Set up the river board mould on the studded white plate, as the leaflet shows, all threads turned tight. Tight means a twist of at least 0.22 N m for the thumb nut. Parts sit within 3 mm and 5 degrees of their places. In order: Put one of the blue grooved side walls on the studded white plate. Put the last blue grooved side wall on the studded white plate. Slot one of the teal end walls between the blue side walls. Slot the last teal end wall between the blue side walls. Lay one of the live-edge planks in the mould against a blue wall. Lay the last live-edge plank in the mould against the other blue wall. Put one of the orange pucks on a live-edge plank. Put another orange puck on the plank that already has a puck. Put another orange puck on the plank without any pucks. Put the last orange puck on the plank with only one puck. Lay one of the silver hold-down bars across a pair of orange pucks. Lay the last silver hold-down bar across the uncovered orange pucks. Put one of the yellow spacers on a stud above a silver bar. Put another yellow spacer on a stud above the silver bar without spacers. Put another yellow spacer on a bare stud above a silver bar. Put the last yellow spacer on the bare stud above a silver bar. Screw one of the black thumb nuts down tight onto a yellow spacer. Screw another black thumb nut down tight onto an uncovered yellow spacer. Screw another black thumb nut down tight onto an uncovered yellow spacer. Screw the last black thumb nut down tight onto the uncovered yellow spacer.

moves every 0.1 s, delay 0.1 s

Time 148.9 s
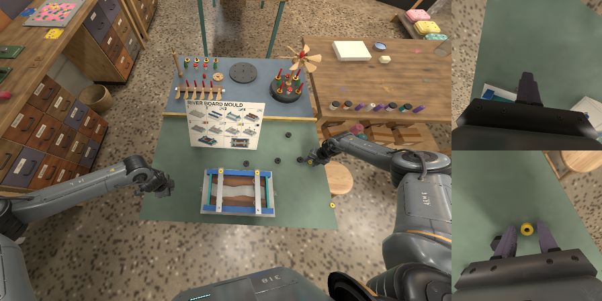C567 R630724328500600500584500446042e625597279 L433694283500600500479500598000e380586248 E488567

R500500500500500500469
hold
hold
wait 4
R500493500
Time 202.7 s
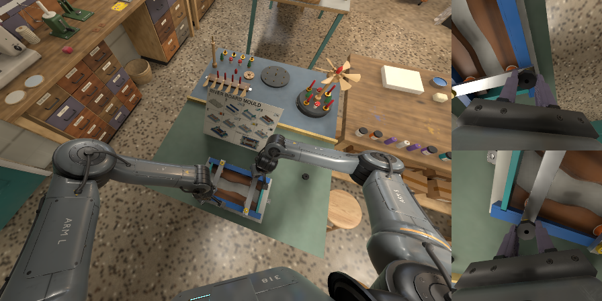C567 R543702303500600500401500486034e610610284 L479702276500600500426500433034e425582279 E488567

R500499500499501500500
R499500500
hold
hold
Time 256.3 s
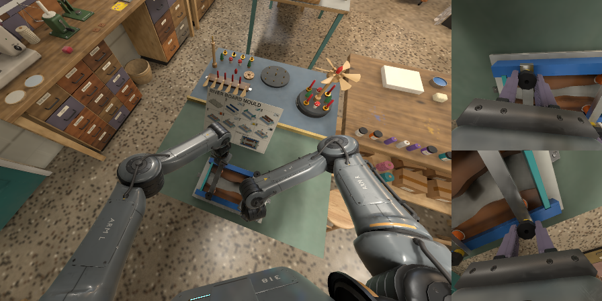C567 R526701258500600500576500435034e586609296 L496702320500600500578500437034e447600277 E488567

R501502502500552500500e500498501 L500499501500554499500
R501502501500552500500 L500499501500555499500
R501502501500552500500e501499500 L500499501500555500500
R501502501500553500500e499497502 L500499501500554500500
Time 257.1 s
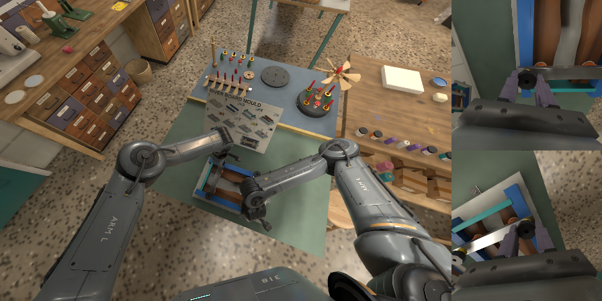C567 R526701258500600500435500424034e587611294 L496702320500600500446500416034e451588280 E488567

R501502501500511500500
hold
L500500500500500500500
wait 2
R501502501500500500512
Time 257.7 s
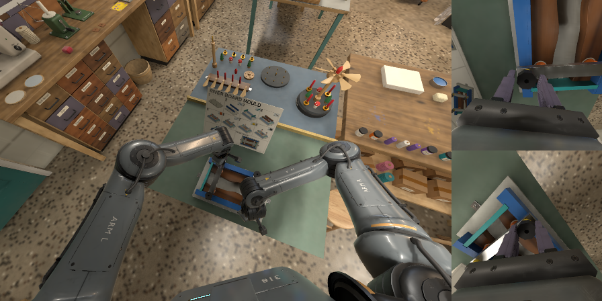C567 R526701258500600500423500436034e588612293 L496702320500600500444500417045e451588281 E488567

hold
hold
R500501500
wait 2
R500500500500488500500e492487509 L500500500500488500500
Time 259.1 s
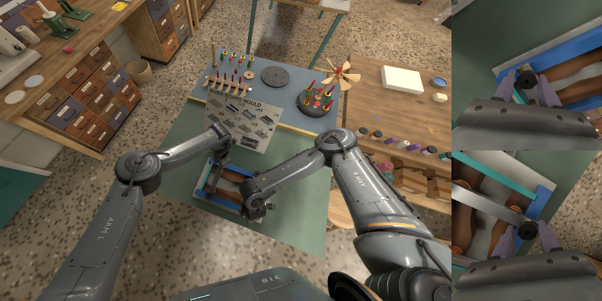C567 R526702259500600500539500408046e582603299 L496702320501600500564500423045e447598278 E488567

R501500500500445500500e489487507 L501500500500446500500
R500500500500446500500 L500500500500446500500
R499500500500446500500 L499500500500446500500
R500500499500446500500 L500500500500446500500
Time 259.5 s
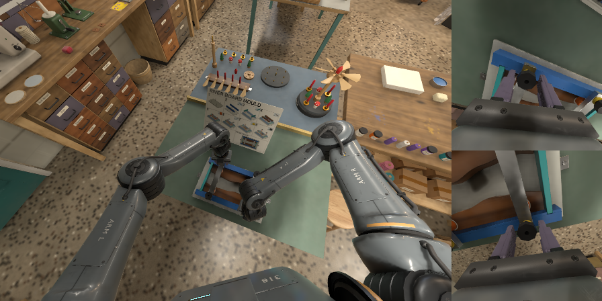C567 R527701259500600500595500468046e577598302 L496702320500600500600500497045e446604275 E488567

R500500500500445500500e496495502 L500500500500446500500
R500500501500445500500e502501499 L500500500500446500500
R500500500500446500500e503502499 L500501500500445500500
R500500500500446500500e502501499 L500500500500445500500
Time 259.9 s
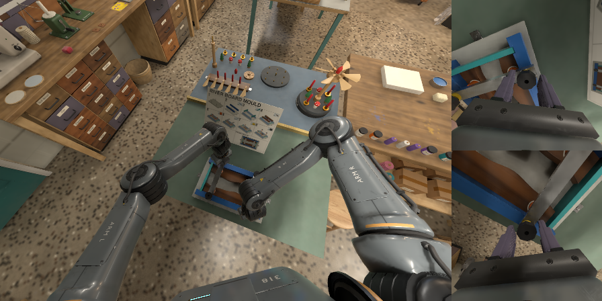C567 R526701259500600500592500540046e575596303 L496702320500600500577500564045e445609273 E488567

R500500500500445500500 L500500500500446500500
R500500500500445500500e500500500 L500500500500446500500
R500500500500446500500e501501500 L500500500500446500500
R501500499500446500500e503503499 L501500500500446500500
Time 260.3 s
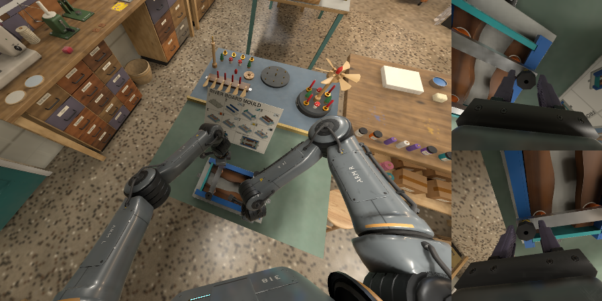C567 R526702259500600500532500595046e575596303 L496702320500600500504500600045e446614270 E488567

R500500500500445500500 L500500500499445500500
R500500500500445500500e500499500 L500500500499445500500
R500500501500445500500e500499500 L500501500500446500500
R501500500500446500500e502501499 L501500500500446500500
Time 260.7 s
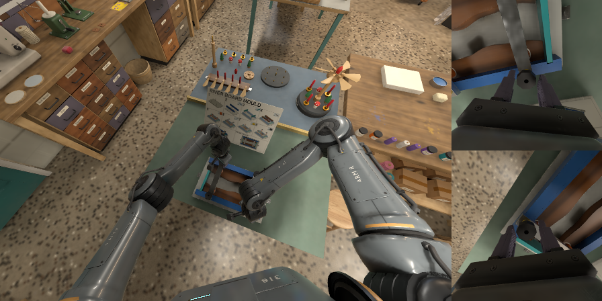C567 R526701259500600500442500582046e575596303 L496702320500600499421501562045e447618268 E488567

R500500500500445500500e500500500 L501500499500445500500
R500500500500456500460 L500500500500456500460
R500501500500474500460 L500501500500475500460
R499501500500489500460 L500501500500489500460
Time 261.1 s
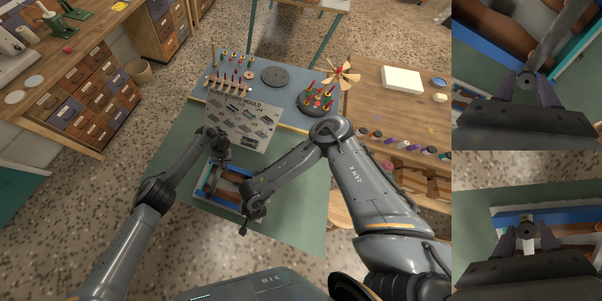C567 R527701259500600500402500519046e574595303 L496702320501600500401500489045e449621265 E488567

R500501500500497500500
R500500500500499500465 L500500500500499500465
hold
hold
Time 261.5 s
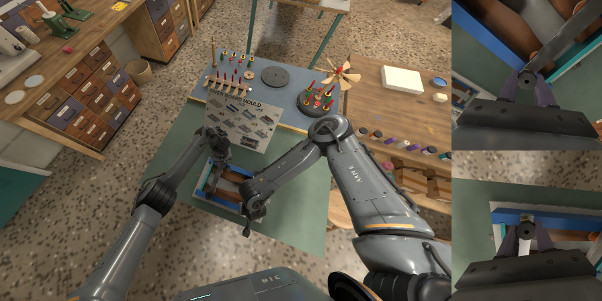C567 R526702259500600500400500508034e574595303 L496702320500600500402500479034e449622264 E488567

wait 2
R500500500500524500500 L500500500500524500500
R500500500500547500500 L500500500500547500500
R500500500500554500500 L500500500500554500500
R500500500500554500500 L500500500500554500500e496488508
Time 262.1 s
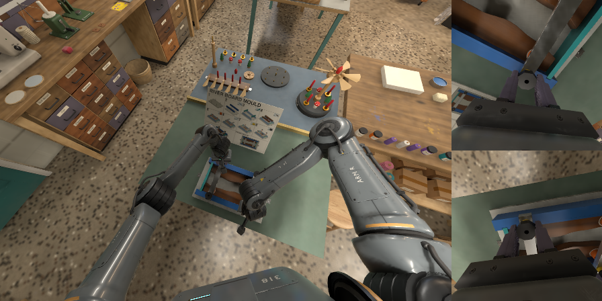C567 R527702259500600500409500542034e576597302 L496702320500600500401500514034e448620266 E488567

R499500500500555500500 L500500500500554500500
R499500500500555500500 L500500500500555500500
R499500500500555500500 L500500500500555500500
R499500501500554500500 L500500500500554500500
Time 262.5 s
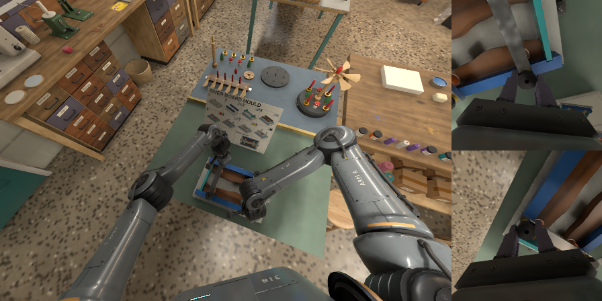C567 R527702258500600500470500595034e581603299 L496702320500600500444500583034e447616269 E488567

R499500501500554500500 L500500500500554500500
R499500501500555500500 L500499501500554500500
R499500501500555500500e506508494 L500499501500555500500
R499500502500554500500 L500499501500555500500
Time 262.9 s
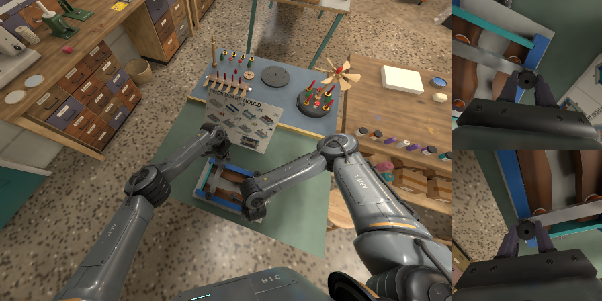C567 R527702258500600500551500586034e586608296 L496702320500600500524500597034e447611272 E488567

R499500502500555500500e501500500 L500499501500555499500
R499500502500555500500e499499501 L500499501500554499500
R500500502500555500500e499498502 L500499501500554500500
R500500502500555500500e499497502 L500499501500555500500
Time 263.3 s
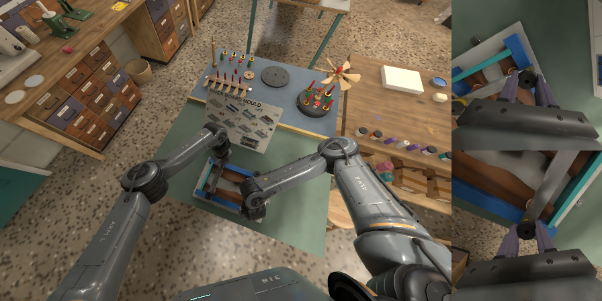C567 R527702258500600500595500530034e586610295 L496702320500600500583500556034e446607274 E488567

R500500502500554500500 L500499501500555500500
R500500502500554500500e500499500 L500499501500554500500
R501500502500555500500e500498501 L500499501500554500500
R501500502500555500500e502501499 L500499501500554499500
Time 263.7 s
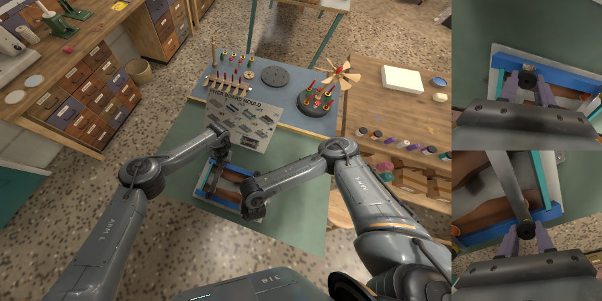C567 R526702258500600500581500441034e586609295 L496702320500600500594500466034e447602276 E488567

R501499502500555500500e500498501 L500499501500555499500
R501499502500555500500 L500499501500555500500
R501499501500555500500e501500499 L500499501500554500500
R502499501500554500500e500497501 L500499501500554500500
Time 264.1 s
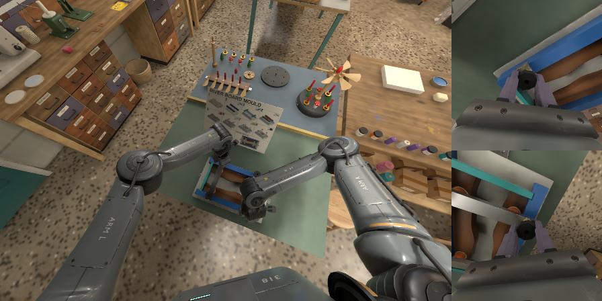C567 R526702258500600500509500400034e587610295 L496702320500600500537500407034e448596279 E488567

R501499501500554500500 L500499501500554500500
R501499501500551500512e504506495 L500499501500551500511
R501499500500535500500 L500499500500535500500
R501499500500516500500 L500499500500516500500
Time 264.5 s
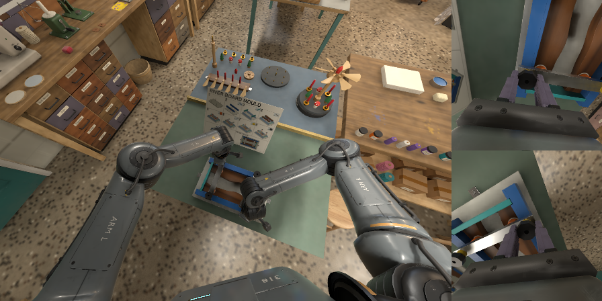C567 R526702259500600500441500419034e588611294 L496702320500600500467500406034e451589280 E488567

R501499500500505500500 L500499500500505500500
hold
hold
hold
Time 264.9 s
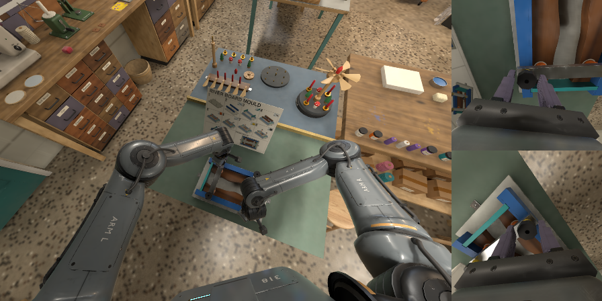C567 R526702259500600500424500435046e588612293 L496702320500600500445500416045e451588280 E488567

hold
hold
R500500500500477500500 L500500500500479500500
R500500500500454500500 L500500500500457500500
R500500500500446500500e491489508 L500500500500449500500
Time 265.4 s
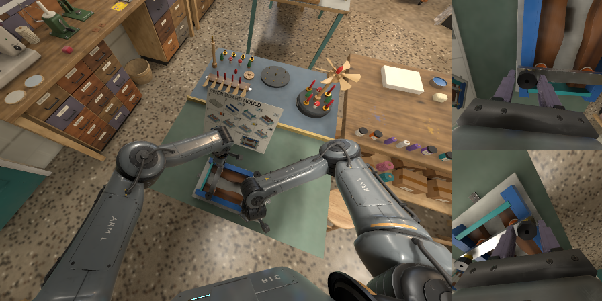C567 R527702259500600500442500419046e588611294 L496702320500600500465500406045e451589280 E488567

R499500500500445500500 L500500500500449500500
R500500501500446500500 L500500500500449500500
R500500500500446500500 L500500500500449500500
R500500500500445500500e489487508 L500500500500449500500
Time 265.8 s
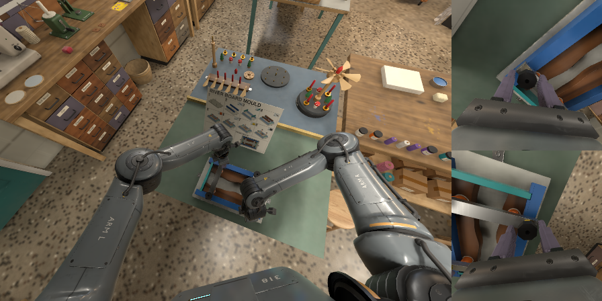C567 R527702259500600500521500402046e585607297 L496702320500600500542500409045e448595279 E488567

R500500500500445500500 L500500500500449500500
R500500500500446500500 L500500501500450500500
R500500500500446500500 L500501500500450500500
R500499500500445500500e487486507 L500500500500449500500
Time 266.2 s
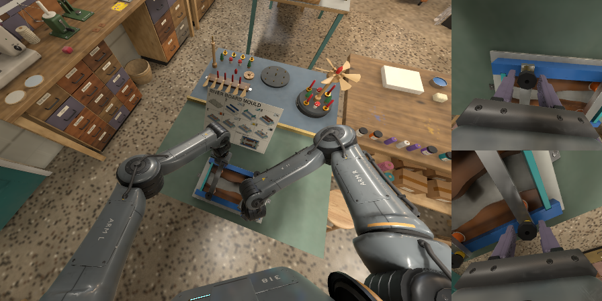C567 R526702259500600500581500441046e581602300 L496702320500600500590500456045e446601277 E488567

R500499500500445500500 L500500500500449500500
R500500500500446500500 L500500500500449500500
R501500499500446500500e498498501 L500500500500449500500
R500500500500446500500 L500500500500450501500
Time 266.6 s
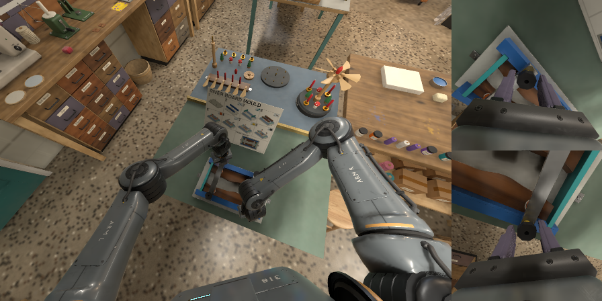C567 R526702259500600500595500531046e575596303 L496702320501600500591499542045e445606274 E488567

R500500500500445500500e501500500 L500501500500449500500
R500500501500445500500 L501500500500449500500
R500500500500446500500e503502499 L500500499499449500500
R500500500500445500500 L501500500500449500500
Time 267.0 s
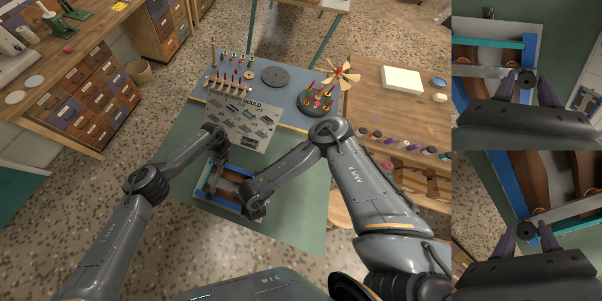C567 R526702259500600500541500591046e575596303 L496702320500600500535500594045e446611272 E488567

R501500499500445500500e503503499 L500500500500450500500
R500500500500446500500 L500500500500450500500
R500500500500446500500e500500500 L500500500500449500500
R499500501500445500500e501500500 L500500500500449500500
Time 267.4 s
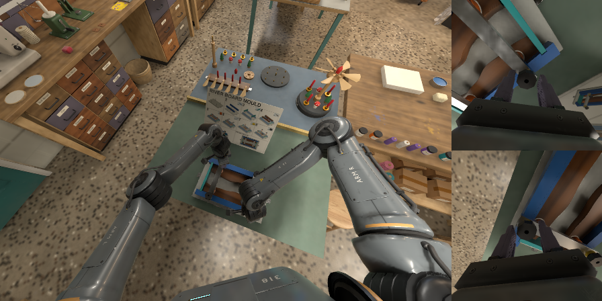C567 R527702259500600500460500592046e575596303 L496702320500600500459500591045e446615270 E488567

R500500500500445500500e500499500 L500500500500452500460
R500500500500445500500 L500501500500469500460
R500500500500449500460 L500501500500487500460
R500500500500465500460 L500500500500497500460
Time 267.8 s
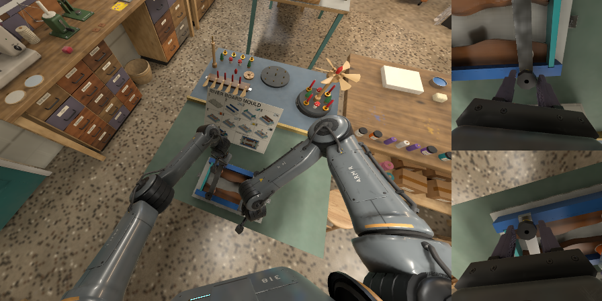C567 R526702259500600500405500532046e574595303 L496702320500600500416500555035e447618267 E488567

R501501500500482500460 L500500501500500500490
R500500500500493500500 L500500501500500500490
R500500500500498499465 L500500501500500500490
hold
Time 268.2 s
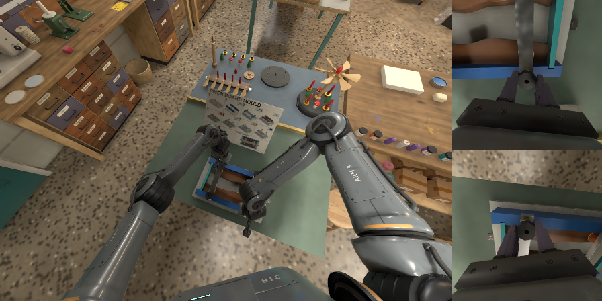C567 R526702259500600500400500506035e571593304 L496702320500600500415500553034e447618267 E488567

hold
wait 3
R500500500500524500500
R500500500500547500500
R500500500500554500500
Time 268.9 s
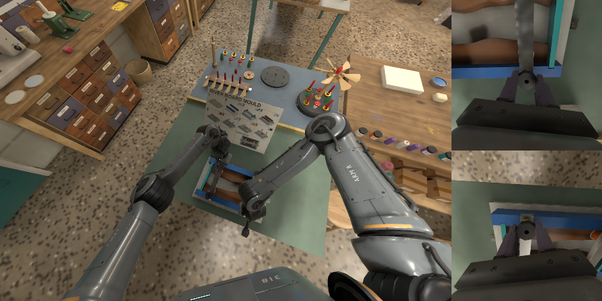C567 R526702259500600501402500521034e572594304 L496702320500600500415500553034e447619267 E488567

R500500500500554500500
R500500500500555501500
R499500500500555501500 L500500501500504500500
R499500501500555500500 L500500501500521500500
